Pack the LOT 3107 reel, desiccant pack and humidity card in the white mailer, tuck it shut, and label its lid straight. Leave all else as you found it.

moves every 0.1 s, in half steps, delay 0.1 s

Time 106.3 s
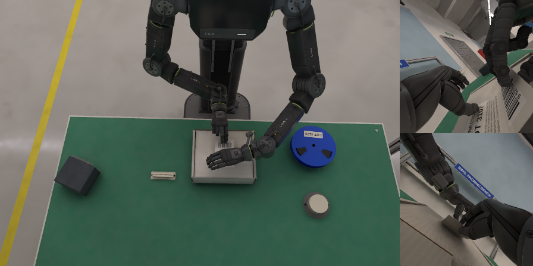C566 R519773363503557418500418443005t513530605i520547605m505548606r491535549l482535544e449757447 L508773342435574485573567517045t513488604i518431606m504431605r489430602l477429592e598741408

Rt500489499i500508500 Lt500504500
Rt499491499m500505500r500500503l501498504
Rt500494499 Lt499505500
Rr500500502
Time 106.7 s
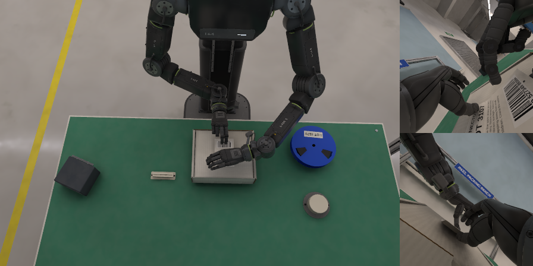C566 R519773363503557418500418443023t512520604i520555605m505556605r491535552l482533548e449757447 L508773342435574485573567517045t514488604i518431606m504431605r489430602l477429592e598741408

Rt500499500l500500501 Lt498506500
Rt500501501r500500502l500500501
R501498504t500502501l500500501 L499502504
R500498513t500503501 L499502516t497506500
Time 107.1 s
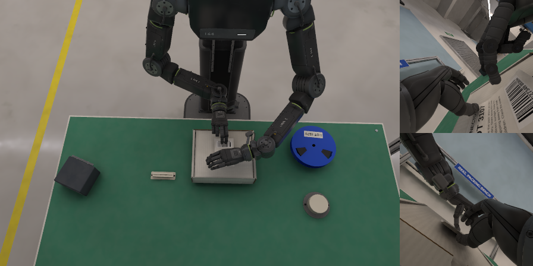C566 R519773363503557418500418443025t512518604i520555605m505556605r491535554l482533549e449757447 L508773342435574485572567517045t514489604i518431606m504431605r489430602l477429592e598741408

R499498523t500503500r500499501 L498502531t497507500e510510520
R497496535t501503500e489498513 L498502544
R494494544e484498518 L498502550
R488490551500498500500t500502500 L509504545t502508501
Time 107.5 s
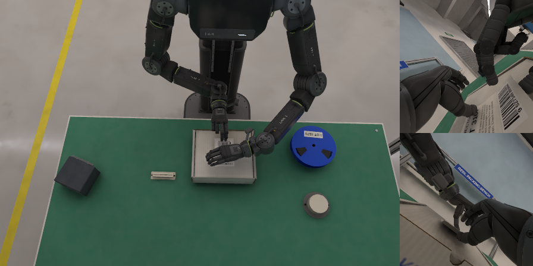C566 R519772367503557418500418443021t513522604i520555605m505556605r491534555l482533550e449757449 L508773347435574484573567517045t509489604i518431606m504431605r489430602l477429592e599742411

R477484551500496500500 L520504534t503508501
R452476545497492501500 L535504522t505508501
R428468542497486501500t500497500i500504500m500503500 L542502512t505509500
R404464536496480501500t500491500i500509500m500509500 L549502505t504510500
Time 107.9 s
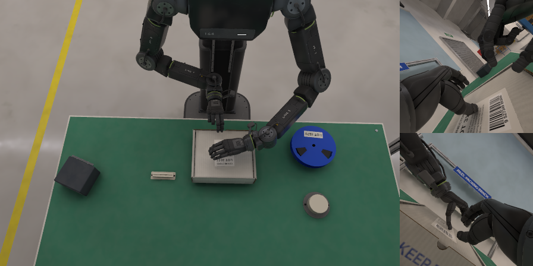C566 R513769376506557418502418443020t513523604i520555605m505556605r491534555l482533550e442756453 L512773352435574484572567517044t512488605i518431606m504431605r489430602l477429592e604743415

R390462534496478499500t500486500i500514500m500514500 L549502503t502510499
R383462529496478492500t500483500i500517500m500517500e360398509 L546504509t500510499
R382464527497478489500t500483500i500517500m500517500e366382505 L540504519t499510499
R383466523498478487500t500488500m500511500 L528504530t498510499
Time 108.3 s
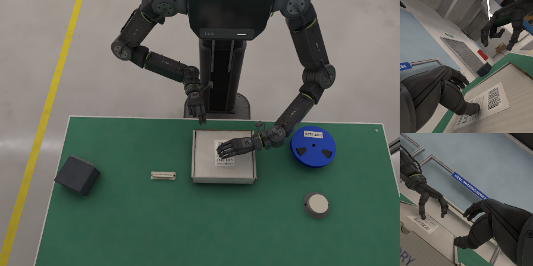C566 R492762382520555419508417445058t512505605i520575605m505575606r491534555l482533550e413738457 L520773353435574484572567517045t515489605i518431606m504431605r489430602l477429592e610742419

R392470522498480487500 L514504540
R412474518499484489500 L498504544t498510500
R437482513499488491500 L484504541t500510500
R464490507 L472504529
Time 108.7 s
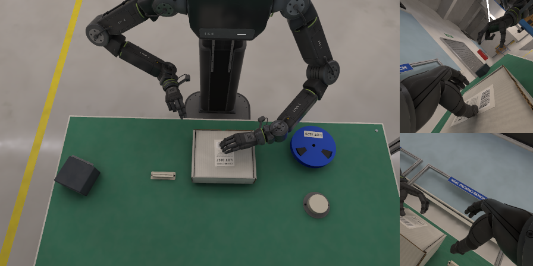C566 R478758385531554422508416446070t512498605i520580605m505580606r491534555l482533550e401722457 L521773359435574484573567517047t510490604i518431606m504431605r489430602l477429592e613741422

L461504517
R496498501500500500500 L453504510t505509500
L449506507t505509500
L449506507t505508500
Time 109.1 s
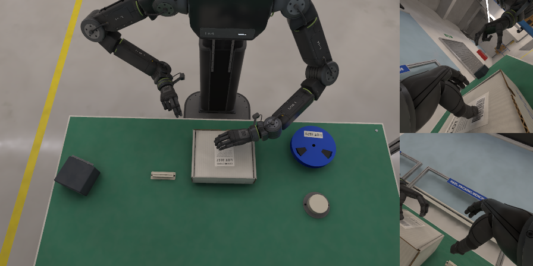C566 R475757386533553422508416446070t512498605i520581605m505580606r491534555l482533550e398716457 L515773361435575484573566517048t511492604i518431606m504431605r489430602l477429592e612742421

L454502504
L469488505t504507500
L489468503
L519452500t502505500
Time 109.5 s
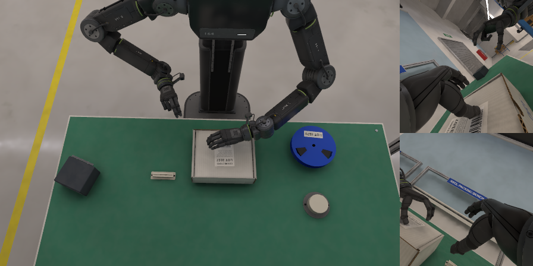C566 R474757385533553422508416446070t512498605i520581605m505580606r491534555l482533550e398716457 L509772362436575485573566517052t514496604i518431606m504431605r489430602l477429592e609742418

L547442498t499501500i500495500m500495500r500495500l500496500
L579438496t498504500i500489500m500489500r500490500l500493499e560464517
L602438495t497504500i500489500m500489500r500489500l500493498e568462531
L618444499l500494498
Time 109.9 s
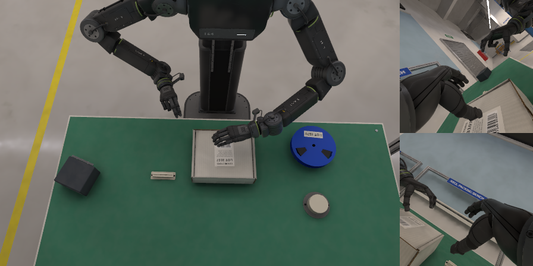C566 R474757385533553422508416446070t512498605i520581605m505580606r491534555l482533550e398716457 L517763361435575484573567517064t514500604i518424606m504424606r489423603l477423591e616737418

L627452504
L630460509
L631466511
L629468510
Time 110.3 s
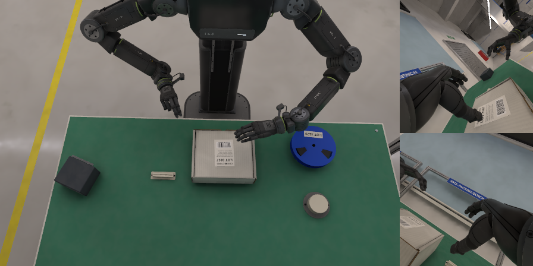C566 R475757385533553422508416446070t512498605i520581605m505580606r491534555l482533550e398716457 L542754362435575484573567517071t512502604i518419606m504419605r489419602l477419589e632727428

L623468511
R499500502 L601474508
L573480507
L541490503
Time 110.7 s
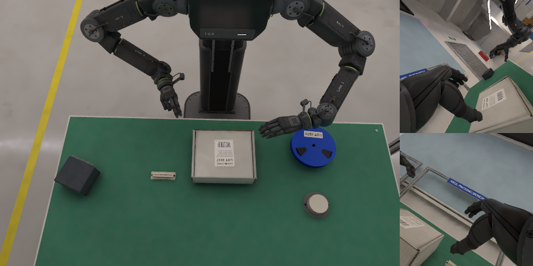C566 R475757385533553422508416446070t512498605i520581605m505580606r491534555l482533550e398716457 L559749363435574484572567517071t512502604i518419606m504419605r489419602l477419589e638720435

L518494502
hold
hold
hold
L483506494t500496501i500502500m500502500r500502500l500503501
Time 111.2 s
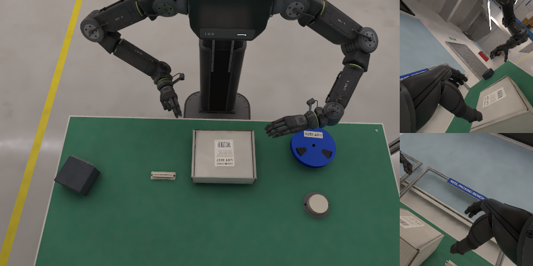C566 R474757385533553422508416446070t512498605i520581605m505580606r491534555l482533550e398716457 L562748363435574485572567517071t512502604i518419606m504419605r489419602l477419589e640717436

L463512486t500490501i500507500m500508500r500507500l500508502
L435522473t500489500i500511500m500511500r500511500l500506502
L414526461t500498500i499500500m500500499r500505500l499500500
L399530455500498500500t501487499i499505500m500502499r500505500l499500499
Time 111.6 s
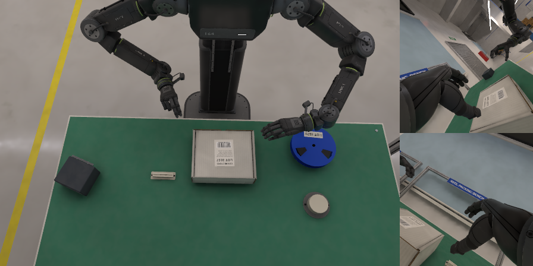C566 R475757385533553422508416446070t512498605i520581605m505580606r491534555l482533550e398716457 L555751360435574485572567517053t513493605i518428606m504428606r489427602l478428593e635724430

L392532452t500499500i500503500m500503500l499500499e428556437
L389532453t500498499i500502499l500501499
L389534453t500500499m500500501l500499499
L391540454498498499500t500501500i500501500m500501500
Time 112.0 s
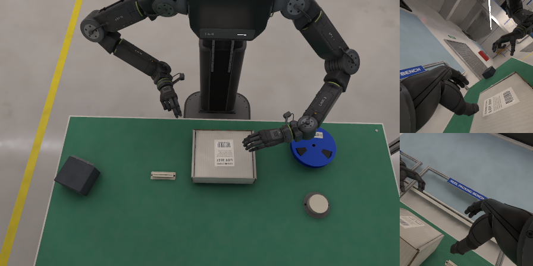C566 R474757385533553422508416446070t512498605i520581605m505580606r491534555l482533550e398716457 L537757351435574485572567517048t513490604i517429605m504430605r489430602l478431593e621733419

L396546458l499497499
L410550466l499497499
L428550476l499497499
L454542487l499497499
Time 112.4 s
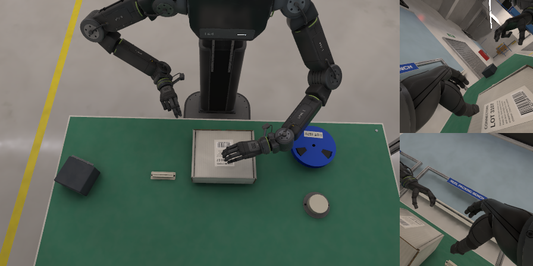C566 R474758385533553422508416446070t512498605i520581605m505580606r491534555l482533550e398716457 L519765344435574485572567517048t513491605i517431606m504430605r489430602l478432593e607738411

L475532494l499497499
L492524499l499497499
L499522502l499497499
L501520503
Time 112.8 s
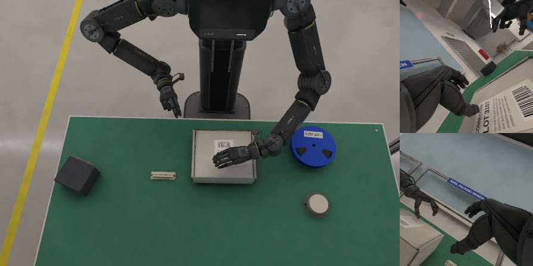C566 R474757385533553422508416446070t512498605i520581605m505580606r491534555l482533550e398716457 L514771342435574484572567517048t513491605i517431606m504430605r489430602l477432593e602741410

L501518503
L502512501
hold
hold
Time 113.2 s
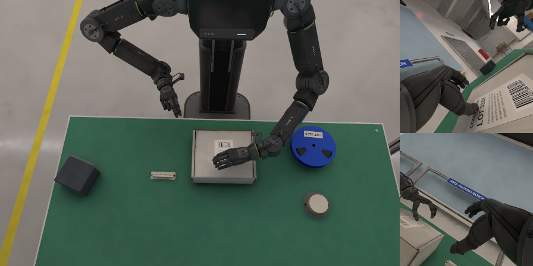C566 R474757386533553422508416446070t512498605i520581605m505580606r491534555l482533550e398716457 L515773342435574484572567517044t513487604i517431606m504430605r489430602l477432593e601741410

Lt499505500
Lt499506500
Lt499507500
hold
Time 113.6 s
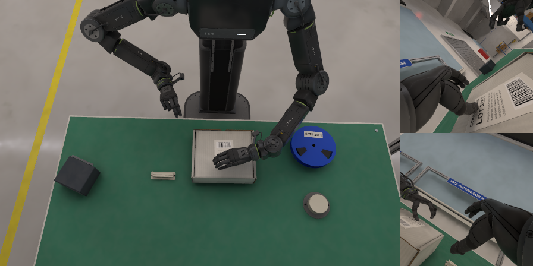C566 R474757385533553422508416446070t512498605i520581605m505580606r491534555l482533550e398716457 L515773342435574484572567518044t513487604i517431606m504430605r489430602l477432593e601741410

Lt498508500
Lt498509500
L499502502
L497492503t498510500
L493482502
L478482503t498509500l500497499
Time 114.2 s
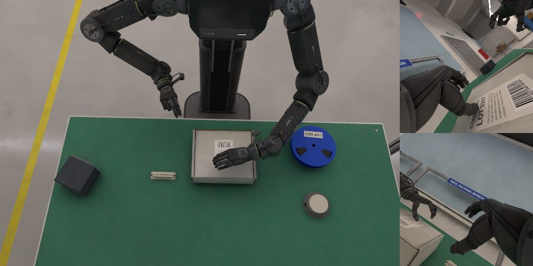C566 R474757385533553422508416446070t512498605i520581605m505580606r491534555l482533550e398716457 L514773342435575484572567518046t513489604i517431606m504430605r489430602l477432593e601741410

L463490505
L465506505t501497500
L477518505t501494500l499497499
L493518502l499497499
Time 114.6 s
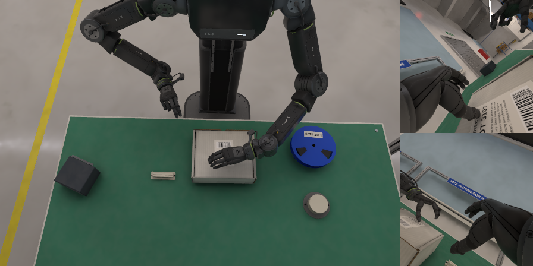C566 R474757385533553422508416446070t512498605i520581605m505580606r491534555l482533550e398716457 L509772343435574484572567517054t511497604i517431606m504430605r489430602l478432593e599741409

L499512502t501497500l499497499
Ll499497499
L501502503t501503501l499497499
L501492504l499497499
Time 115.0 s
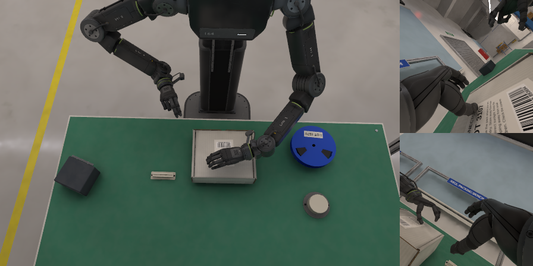C566 R474757385533553422508416446070t512498605i520581605m505580606r491534555l482533550e398716457 L509774343435574484572567518044t513487604i517431606m504430605r489430602l478432593e598742409

L500482513t500505501
L499480542t500506500
L501488568t500502500
L502506564
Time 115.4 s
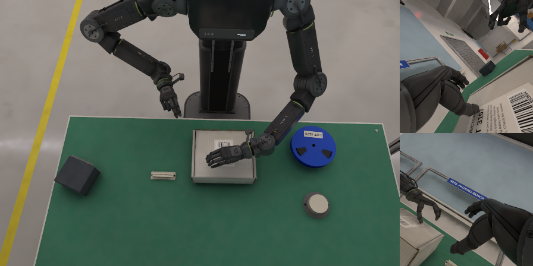C566 R474758385533553422508416446070t512498605i520581605m505580606r491534555l482533550e398716457 L508772345435575484572567518048t513491605i517431606m504430605r489430602l477432593e600741410

L502520540t500499500
L501520515
hold
hold
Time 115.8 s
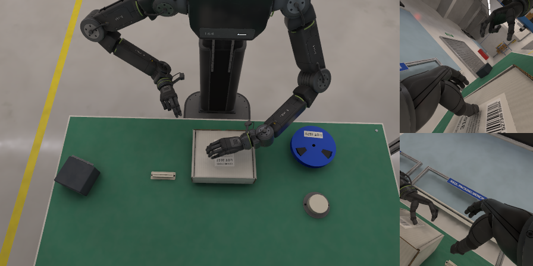C566 R474757386533553422508416446070t512498605i520581605m505580606r491534555l482533550e398716457 L508773353435574484572567517045t512488604i517431606m504430605r489430602l477432593e604743414

L499502502
L499492504t500505500
L498482512e510498503
L500482538t501505500e522498516
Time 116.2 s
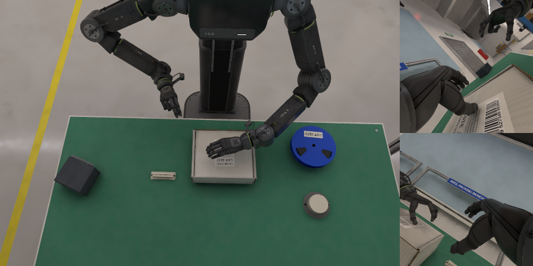C566 R474758385533553422508416446070t512498605i520581605m505580606r491534555l482533550e398716457 L508773353435574484572567518045t512488604i517431606m504430605r489430602l477431593e604743414

L500490565t500501500e531500529
L501508561t500499500e521506532
L500520538e505512525
L501520515e493512515
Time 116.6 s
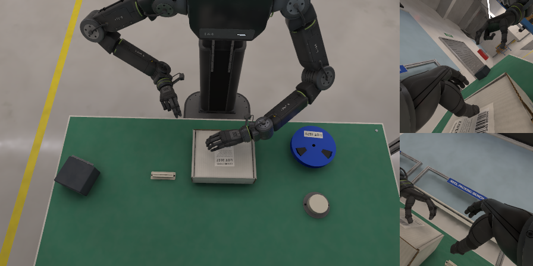C566 R474757385533553422508416446070t512498605i520581605m505580606r491534555l482533550e398716457 L508772361435574484572567518049t513492604i517431606m504430605r489430602l477431593e609742418

Le494506506
hold
L499502502t500504501
L499492502t500505501l500497499
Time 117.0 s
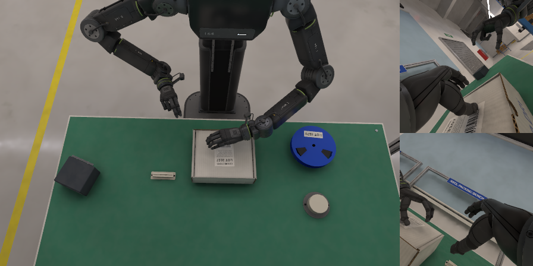C566 R474757385533553422508416446070t512498605i520581605m505580606r491534555l482533550e398716457 L508774363435574484572567518044t512487604i517431606m504430605r489430602l477431593e608743420

L504482501t500506501
L523480501t501506500
L542488501t500502500l499497499
L539504502t500499500l499497499
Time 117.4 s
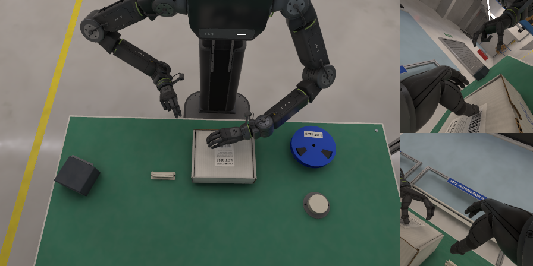C566 R474758385533553422508416446070t512498605i520581605m505580606r491534555l482533550e398716457 L509772363435575484572567518049t512492605i517431606m504430605r489430602l478431593e610742419

L526520504l499497499
L510520501
hold
Lt500503500
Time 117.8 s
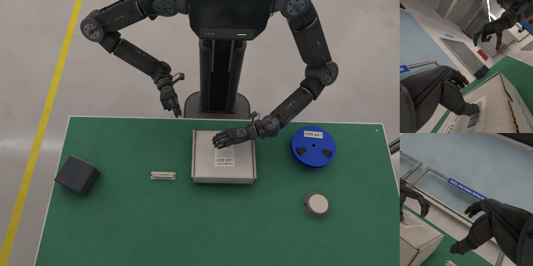C566 R474757386533553422508416446070t512498605i520581605m505580606r491534555l482533550e398716457 L515774363435574484572567517045t512488605i517431606m504430605r489430602l478431593e612742422

L498502499
L497492497t500506500
L497482489t500507500
L499480464t499507499l499497499
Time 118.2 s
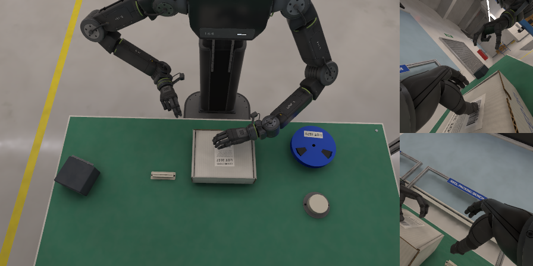C566 R474758385533553422508416446070t512498605i520581605m505580606r491534555l482533550e398716457 L515774363435575484572567518044t513487605i517431606m504430605r489430602l478431593e612742422

L500486441t500502500l499497499
L501504446t500499500
L502518467t500498500
L501518490t500498500
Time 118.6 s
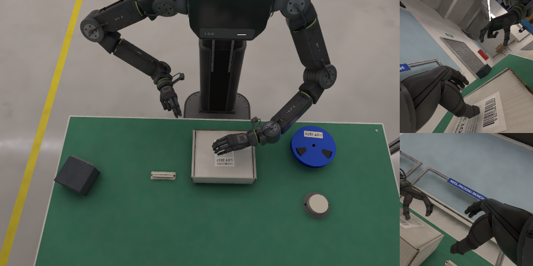C566 R474757385533553422508416446070t512498605i520581605m505580606r491534555l482533550e398716457 L514772355435574484572567517049t513493604i517431606m504430605r489430602l477431593e609741417

hold
hold
L500502500t499504500
L501492498
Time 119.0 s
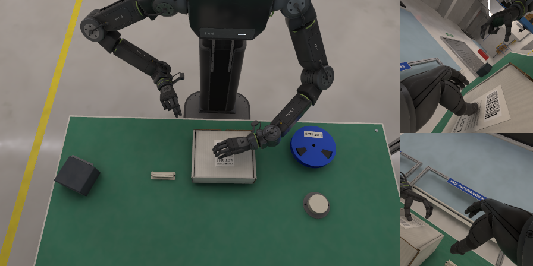C566 R474757386533553422508416446070t512498605i520581605m505580606r491534555l482533550e398716457 L515774353435574484572567518044t513487604i517431606m504430605r489430602l477431593e607742417

L506482489t499505501
L525480462t498505501
L541486438t500501500
L539504443t500499500
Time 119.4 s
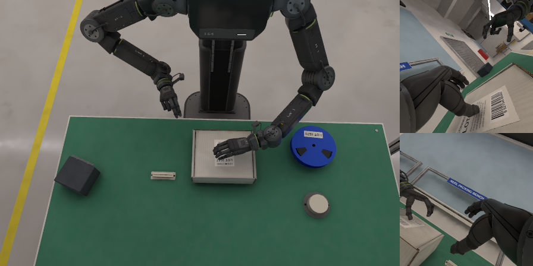C566 R474758385533553422508416446070t512498605i520581605m505580606r491534555l482533550e398716457 L516772351435574484572567518049t512492605i517431606m504430605r489430602l477431593e608741415

L524518466
L510518489t500499500
L504510499
hold
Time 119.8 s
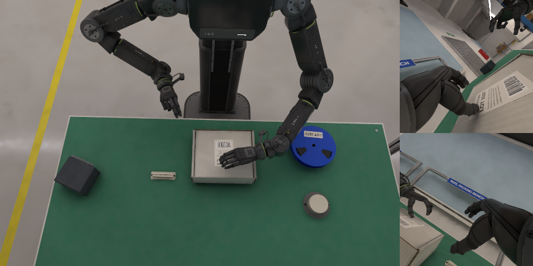C566 R474757385533553422508416446070t512498605i520581605m505580606r491534555l482533550e398716457 L521773343435574484572567517045t513488605i517431606m504430605r489430602l477431593e605740412

L499502502t499504500
L499492504t499505500
L498482512t499506500
L499482542t499506500e527502526
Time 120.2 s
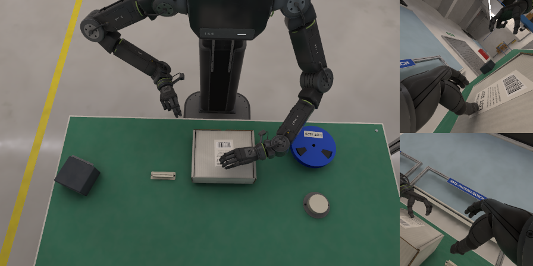C566 R474758385533553422508416446070t512498605i520581605m505580606r491534555l482533550e398716457 L521773343435574484572567518046t513489605i517431606m504430605r489430602l477431593e606740412

L500490570t500501500l500498499
L502508566t500499500l500498499
L502520540t500498500
L501520515l499497499
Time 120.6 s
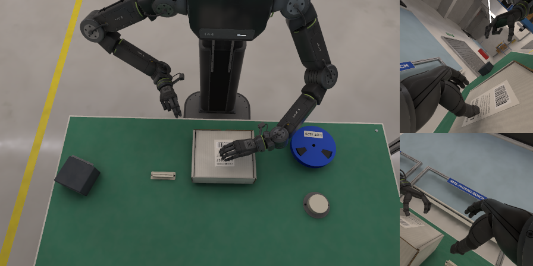C566 R474757385533553422508416446070t512498605i520581605m505580606r491534555l482533550e398716457 L521772351435575484572567518049t512492605i517431606m504430605r489430602l478431593e611741418

hold
hold
L497502501
L499492504t500505500
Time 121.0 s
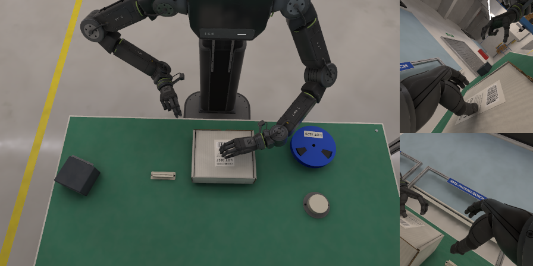C566 R474757385533553422508416446070t512498605i520581605m505580606r491534555l482533550e398716457 L521774353435574484572567518044t513487604i517431606m504430605r489430602l478431593e611742419

L498482512
L500482540t500505500
L500490565t500501500
L499508561t500499500
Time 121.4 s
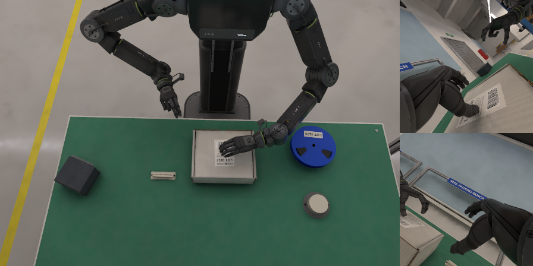C566 R474758385533553422508416446070t512498605i520581605m505580606r491534555l482533550e398716457 L521772356435575484572567518049t512492604i517431606m504430605r489430602l478431593e614740422

L500520538
L499518515
L501512504
hold
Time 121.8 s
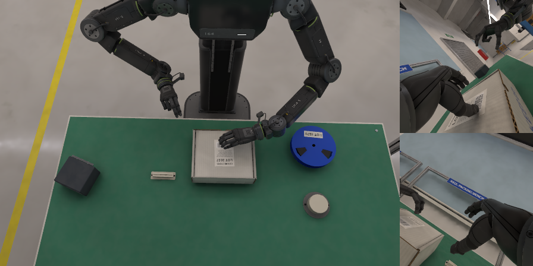C566 R474757386533553422508416446070t512498605i520581605m505580606r491534555l482533550e398716457 L521774363435574484572567518045t512489604i517431606m504430605r489430602l477431593e615741425

Lt501504501
hold
Lt501506501
Lt501507500
Lt501508500
Lt501509500
L497500501t501510500
L497486501
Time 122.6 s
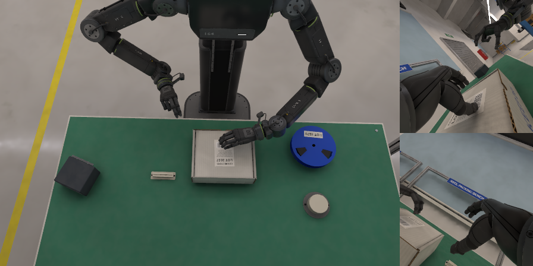C566 R474757385533553422508416446070t512498605i520581605m505580606r491534555l482533550e398716457 L521774363435574484572567518044t512487604i517431606m504430605r489430602l477431593e615741425

L502470501t501511500
L516454501
L535444501t500499500
L561438501t499495500l500498499
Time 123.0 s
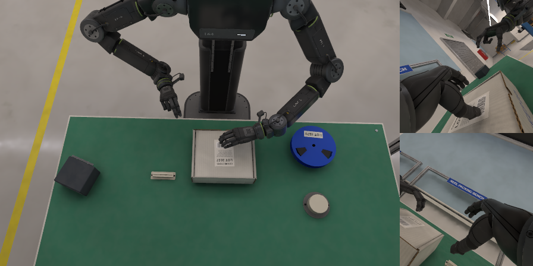C566 R474758385533553422508416446070t512498605i520581605m505580606r491534555l482533550e398716457 L522769363435575484572567518054t513497604i517431606m504430605r489430602l477430593e619738424

L583436502t499499500i500495500m500495500r500495500l500494498
L601440501t499507500i500489500m500489500r500489500l499489497
L611448502l499489497e556454541
L615456504t500506500
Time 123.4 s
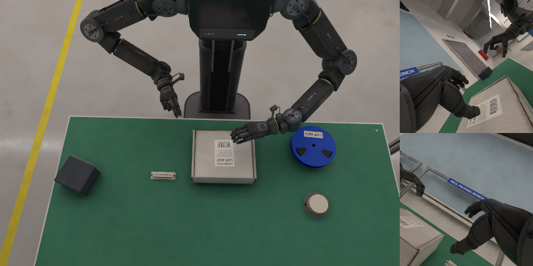C566 R474757385533553422508416446070t512498605i520581605m505580606r491534555l482533550e398716457 L534759363435575484572567518058t512496604i517426606m504426605r489425603l478427592e627731427

L616462504l500496498
L614466506l500498499
L608468506
L587474505l500500501
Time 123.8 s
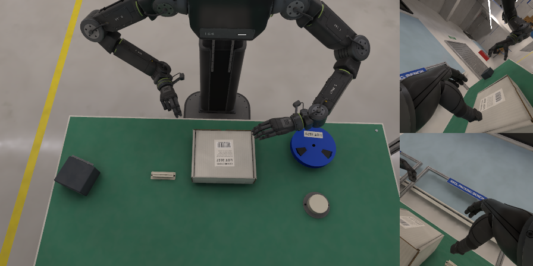C566 R474757385533553422508416446070t512498605i520581605m505580606r491534555l482533550e398716457 L554752363435574484572567518070t512502604i517420606m504420605r489419602l477419589e636723434

L563480501
L535490501l500500501
hold
Ll500498499
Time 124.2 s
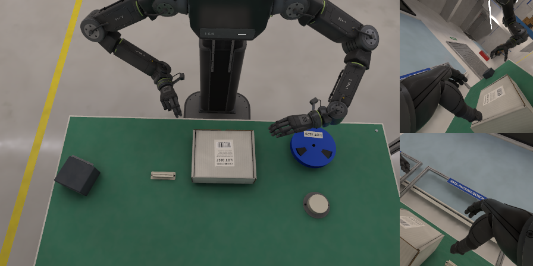C566 R475757385533553422508416446070t512498605i520581605m505580606r491534555l482533550e398716457 L566749363435574484572567518070t512502604i517420606m504420605r489419602l477420590e641716438

Ll500499500
hold
hold
hold
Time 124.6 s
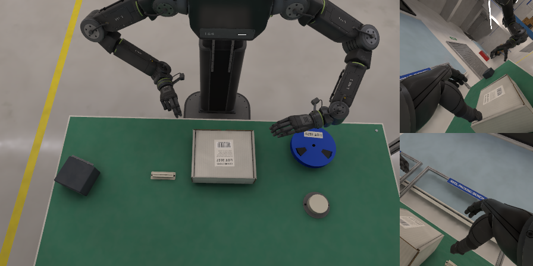C566 R475757385533553422508416446070t512498605i520581605m505580606r491534555l482533550e398716457 L567749363435574484572567518070t512502604i517420606m504420605r489419602l477419589e641716438

L499498502
hold
hold
hold
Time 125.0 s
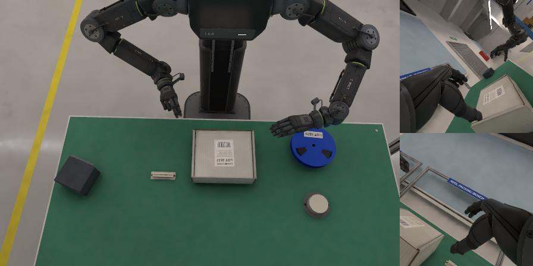C566 R475757385533553422508416446070t512498605i520581605m505580606r491534555l482533550e398716457 L567749363435574484572567518070t512502604i517420606m504420605r489419602l477419589e641716438

hold
hold
hold
hold
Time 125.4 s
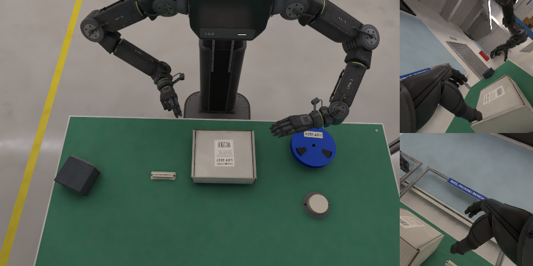C566 R475757385533553422508416446070t512498605i520581605m505580606r491534555l482533550e398716457 L567749363435574484572567518070t512502604i517420606m504420605r489419602l477419589e641716438

done
